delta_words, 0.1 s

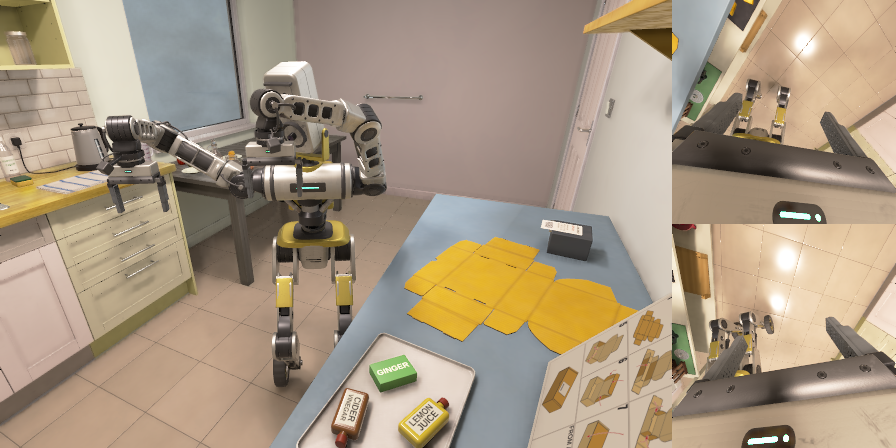R -527 352 899, 0 100 0, -100 0 -3, 110. L -156 294 840, 0 100 0, -100 0 -3, 110. Base. Camera 1434, -1 42 91, 100 2 0

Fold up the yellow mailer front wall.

R right 0 L right 0 B545500500
